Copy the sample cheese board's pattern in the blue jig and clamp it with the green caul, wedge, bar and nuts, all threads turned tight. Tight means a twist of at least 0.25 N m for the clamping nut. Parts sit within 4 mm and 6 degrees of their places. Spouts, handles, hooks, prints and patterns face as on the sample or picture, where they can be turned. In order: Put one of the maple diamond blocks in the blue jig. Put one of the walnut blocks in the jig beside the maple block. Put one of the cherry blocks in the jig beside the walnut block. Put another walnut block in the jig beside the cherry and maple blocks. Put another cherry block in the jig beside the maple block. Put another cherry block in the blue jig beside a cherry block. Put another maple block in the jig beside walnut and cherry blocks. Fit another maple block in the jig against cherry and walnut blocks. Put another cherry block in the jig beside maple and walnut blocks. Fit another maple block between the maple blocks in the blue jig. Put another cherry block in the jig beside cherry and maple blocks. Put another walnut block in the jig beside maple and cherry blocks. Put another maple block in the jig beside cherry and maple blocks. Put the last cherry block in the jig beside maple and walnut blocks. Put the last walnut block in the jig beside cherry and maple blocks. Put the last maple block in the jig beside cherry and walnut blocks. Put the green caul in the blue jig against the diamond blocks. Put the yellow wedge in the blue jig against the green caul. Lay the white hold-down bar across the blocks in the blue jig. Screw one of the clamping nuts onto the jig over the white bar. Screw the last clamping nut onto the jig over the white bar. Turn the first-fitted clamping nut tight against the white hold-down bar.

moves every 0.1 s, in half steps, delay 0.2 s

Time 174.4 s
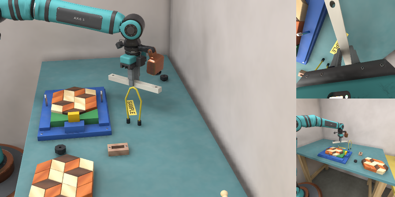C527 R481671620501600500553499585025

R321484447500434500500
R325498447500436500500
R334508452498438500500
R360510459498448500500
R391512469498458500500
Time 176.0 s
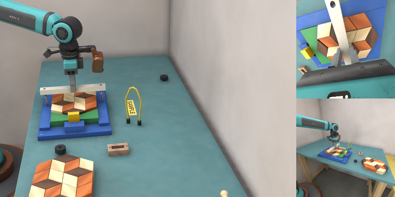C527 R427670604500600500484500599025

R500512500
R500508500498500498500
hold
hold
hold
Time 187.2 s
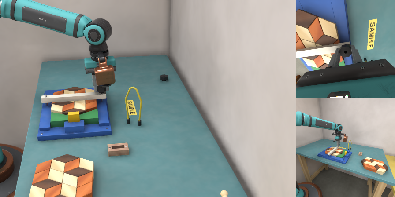C527 R453673608500600500600500503033

R498502501499652498500
R498502501499652498500
R498502501499652498500
R497502500498644499500
R497502501498606499500
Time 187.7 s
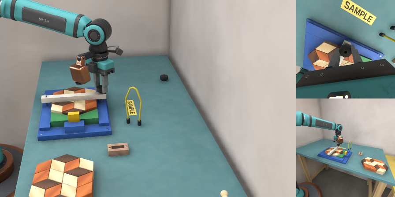C527 R453673608500600500566500425033

R497502501498564499500
hold
hold
hold
hold
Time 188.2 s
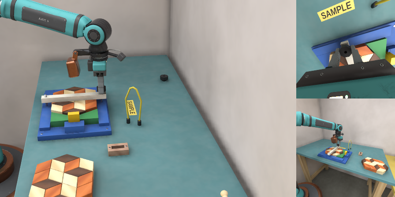C527 R453673608500600500507500400033

R498500500498486500515
R498498500498464500500
R498498500498426500500
R498494502498388500500
R498496502500362500500
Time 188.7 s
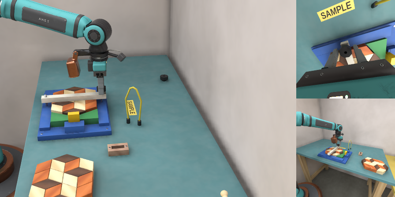C527 R453673608500600500511500401048

R497496501500348500500
R497496501500344500500
R497496500500342500500
R496496501497342500500
R496498502498342501500
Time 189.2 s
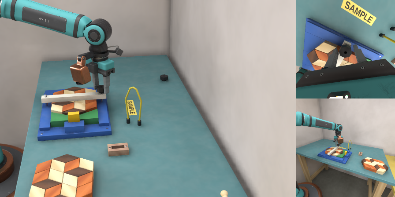C527 R453673608500600500581500441048

R496498501498342500500
R498498500500342500500
R498498500500342500500
R497496501500342500500
R497496500500342500500
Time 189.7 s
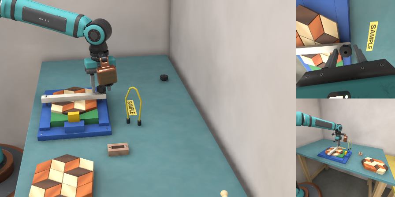C527 R453673608500600499592501539048

R499496501500342500500
R498498501500342500500
R498498501500342500500
R496498501500342500500
R496496500500340500500
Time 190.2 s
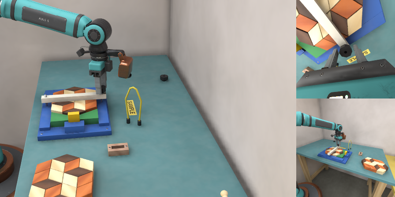C527 R453673608500600499513501599048

R498496501500340500500
R497498501499342502500
R499498502499342502500
R498498501498342501500
R498498501500342500500
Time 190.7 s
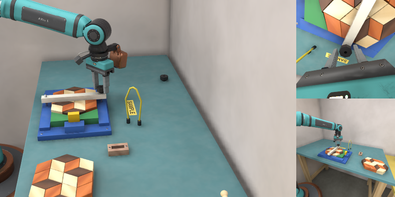C527 R453673608501600499421501561048

R498496500500342502500
R498496500500342502500
R498496502500348502500
R497498501500388500500
R497498501500432500500
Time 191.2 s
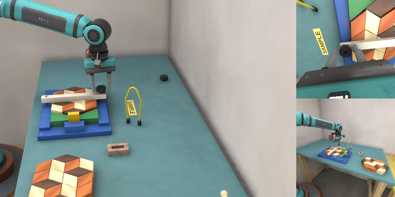C527 R453673608500600500407500464048

hold
hold
hold
hold
R497498503499516498474
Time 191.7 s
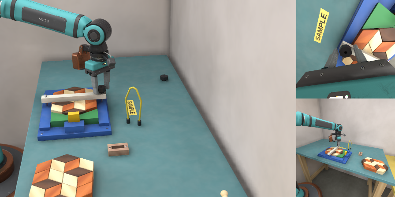C527 R453673608500600500436500423048

R497498503499536498500
R497498503500576500500
R497498500500612500500
R497498500500640500500
R497498501501652498500
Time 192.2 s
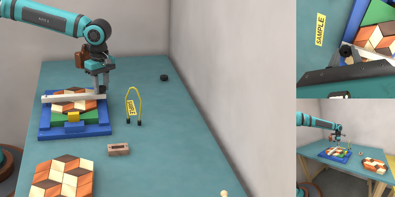C527 R453673608500600499416500445033

R497498501501656498500
R498498502500658498500
R498498502500658498500
R498498502500660498500
R498498501499658498500
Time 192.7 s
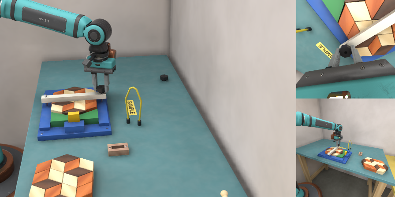C527 R453673608500600499405500532033

R498498501500658497500
R499498502500658497500
R499496502499660497500
R497496501499660497500
R498496500498660498500
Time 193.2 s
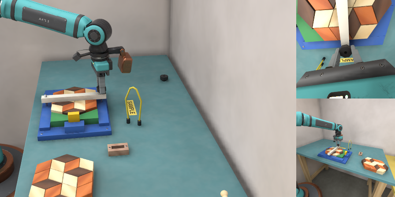C527 R453673608499600500490500599033

R498496500500658498500
R498496501499658498500
R498496501499658498500
R499496501499658499500
R497496500498658499500
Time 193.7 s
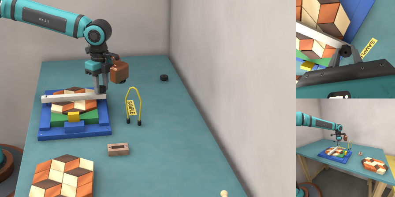C527 R453673608500600500574500567033

R498496499498658499500
R498496500498658500500
R498496500498660498500
R498496500498660498500
R498496501497660499500
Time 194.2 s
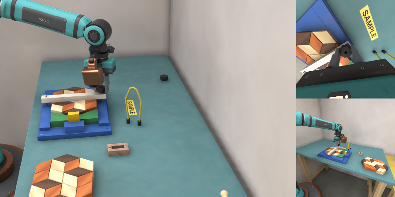C527 R453673608500600500596500471033

R497496500499658498500
R497496500499650499500
R497496501498612499500
R497496501498568499500
hold
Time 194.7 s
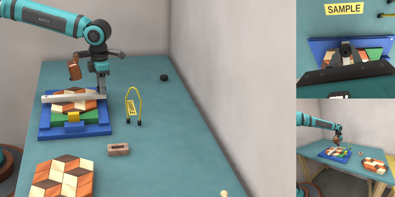C527 R453673608500600500525500403033

hold
hold
hold
R498498502500500500500
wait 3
R498496500498484500515
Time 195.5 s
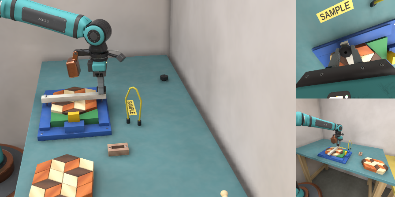C527 R453673608500600500504500400033

R498496500498462500500
R498496500498424500500
R496496502500388500500
R496498501500362502500
R497498501499348502500
R497498501499344502500
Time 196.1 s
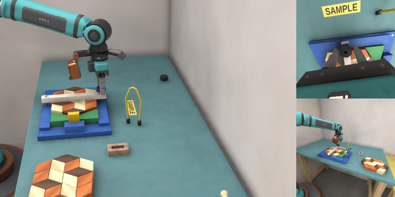C527 R453673608500600500542499409048

R499498501500342500500
R498496501500342500500
R498496501500342500500
R498496500500342500500
R496498500500342500500
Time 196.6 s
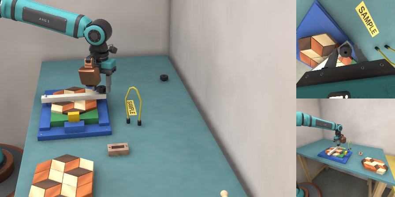C527 R453673608500600500598500478048

R496498501500342500500
R497498501498342499500
R497496501498342499500
R497496500500342500500
R497496499500340500500
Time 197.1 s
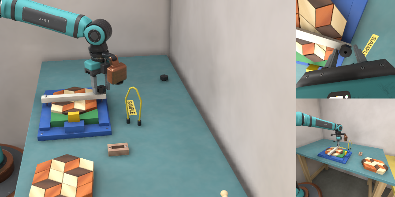C527 R453673608500600499569501573048

R498498501500340500500
R498498500500342500500
R498498502500342500500
R498498501499342502500
R497498501499342502500
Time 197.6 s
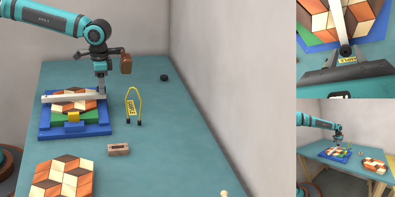C527 R453673608500600499462501593048

R497498500499342502500
R497496500498342501500
R498496501501342502500
R498496501501342502500
R498498502500342502500
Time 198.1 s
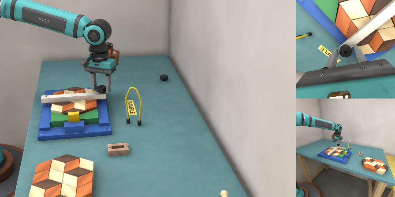C527 R453673608500600499403501525048

R498498502500348502500
R497498501500386500500
hold
hold
hold
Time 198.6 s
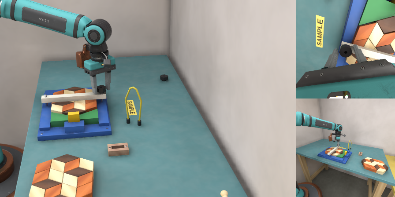C527 R453673608500600500426500433048

hold
hold
R498498501500516500474
R497498500500536500500
R497498500500576500500
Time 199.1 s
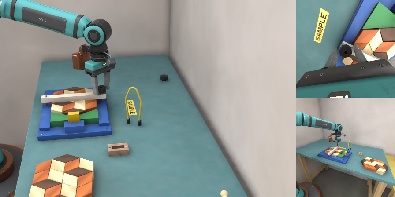C527 R453673608500600500435500424048

R499498501500612500500
R499498502500638500500
R497498501500650500500
R497498501501656498500
R498498502500658498500
